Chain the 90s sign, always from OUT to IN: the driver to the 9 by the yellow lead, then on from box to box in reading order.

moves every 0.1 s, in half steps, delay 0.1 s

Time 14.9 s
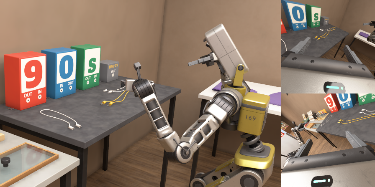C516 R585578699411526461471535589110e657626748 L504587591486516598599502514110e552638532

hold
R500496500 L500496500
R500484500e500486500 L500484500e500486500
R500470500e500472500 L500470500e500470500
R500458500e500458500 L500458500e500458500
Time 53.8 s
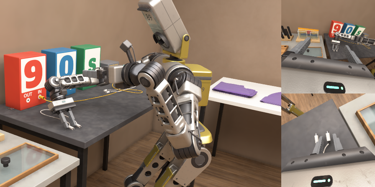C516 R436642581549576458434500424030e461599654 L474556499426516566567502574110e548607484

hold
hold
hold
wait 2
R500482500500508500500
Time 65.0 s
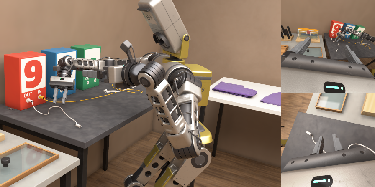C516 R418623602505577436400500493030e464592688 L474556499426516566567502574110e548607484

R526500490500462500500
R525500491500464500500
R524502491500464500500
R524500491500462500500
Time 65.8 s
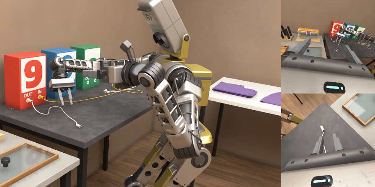C516 R429623598539576448420500440030e460591674 L474556499426516566567502574110e548607484

R527516488502468501500
R523524486502478501500
R518528488500490500500
R512522492
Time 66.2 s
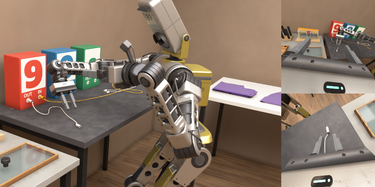C516 R434627595548577457433500425030e459592668 L474556499426516566567502574110e548607484

R506510496
R501504498
hold
hold
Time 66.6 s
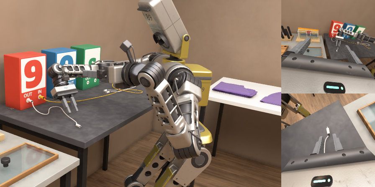C516 R435629594548576457434500425030e460593668 L474556499426516566567502574110e548607484

hold
R509510493
R519522486
R523530482
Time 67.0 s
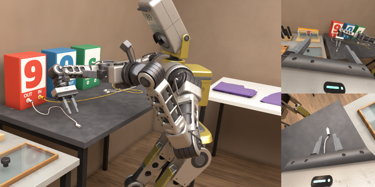C516 R437631593548576457434500425030e460595668 L474556499426516566567502574110e548607484

R524534480
R521534481500498500500
R517532486
R513526490
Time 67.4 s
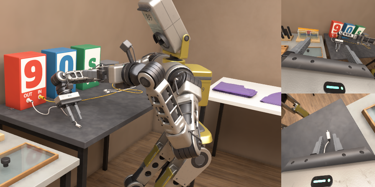C516 R441639589549577458434500425030e461599667 L474556499426516566567502574110e548607484

R509522495
R503512497
R501504498
hold
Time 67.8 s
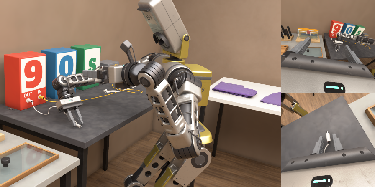C516 R443642588549577458434500425030e462600667 L474556499426516566567502574110e548607484

R500500500500500500470
hold
hold
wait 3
R498482499500508500500
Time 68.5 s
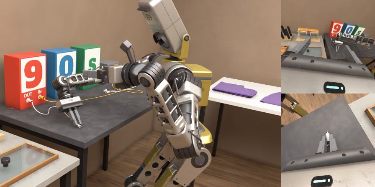C516 R443642588549577458434500425010e462600667 L474556499426516566567502574110e548607484

R498462499500516500500
R497446503500524500500
R493440506500532500500
R491450516500536500500e505478554
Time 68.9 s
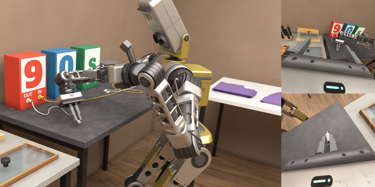C516 R442633588542577452424500435010e462597674 L474556499426516566567502574110e548607484

R489466526500536500500
R488484534498536499500
R486494538498536499500
R484498541500538500500
